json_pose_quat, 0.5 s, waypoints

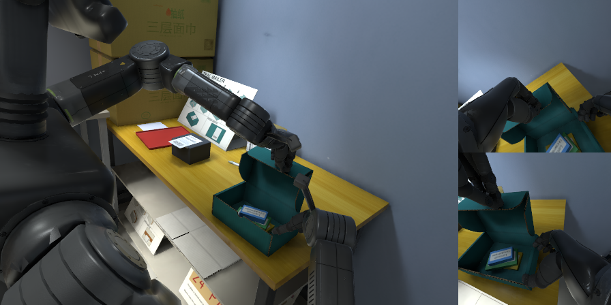R 543 -129 82, -3 69 -72, 100 0 -5, 65, tips 16 7 124, 21 87 125, 4 86 125, -12 87 121, -27 90 109. L 586 -58 204, 30 2 -95, -95 -6 -31, 0, tips 13 -42 124, 21 -49 125, 4 -48 125, -12 -47 121, -27 -49 109. Base. Camera 23 -441 549, 62 66 -43, 76 -64 10
{"right": {"position": [0.543, -0.129, 0.082], "rotation": [0.279, -0.664, -0.648, -0.247], "gripper": 0.065, "thumb": [0.016, 0.007, 0.124], "index": [0.021, 0.087, 0.125], "middle": [0.004, 0.086, 0.125], "ring": [-0.012, 0.087, 0.121], "little": [-0.027, 0.090, 0.109]}, "left": {"position": [0.586, -0.058, 0.204], "rotation": [0.113, -0.722, 0.675, -0.105], "gripper": 0.000, "thumb": [0.013, -0.042, 0.124], "index": [0.021, -0.049, 0.125], "middle": [0.004, -0.048, 0.125], "ring": [-0.012, -0.047, 0.121], "little": [-0.027, -0.049, 0.109]}, "base": [0.000, 0.000, 0.000]}

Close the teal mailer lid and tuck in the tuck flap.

{"right": {"position": [0.542, -0.129, 0.073], "rotation": [0.274, -0.663, -0.653, -0.244], "thumb": [-0.002, 0.007, 0.122], "ring": [-0.012, 0.088, 0.121]}, "left": {"position": [0.598, -0.057, 0.215], "rotation": [0.109, -0.722, 0.675, -0.102], "gripper": 0.037, "thumb": [0.015, -0.018, 0.124], "index": [0.022, -0.074, 0.127], "middle": [0.003, -0.078, 0.128], "ring": [-0.014, -0.077, 0.123], "little": [-0.029, -0.077, 0.109]}}
